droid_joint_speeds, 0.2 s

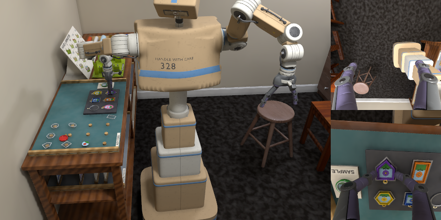R joints -62 48 -99 75 74 -14 69, -345 -400 47, 0 0 -100, 100 -5 0, 37, tips 0 -27 146, 0 27 147. L joints 141 -14 131 110 49 38 -92, 357 387 345, 0 0 -100, 0 -100 0, 126, tips 0 75 146, 0 -74 147. Torso joints 595. Base. Camera 1364 -205 1070, -81 8 -58, 11 99 -1

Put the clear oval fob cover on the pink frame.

[-0.10, 0.08, -0.03, 0.19, 0.15, 0.02, -0.14, 0.70, 0.000, 0.000, 0.000, 0.000, 0.000, 0.000, 0.00, 0.00, 0.00, 0.00, 0.00, 0.00, 0.00, 0.00, 0.000, 0.000, 0.000, 0.000, 0.000, 0.000, 0.000, 0.000, 0.000, 0.00]
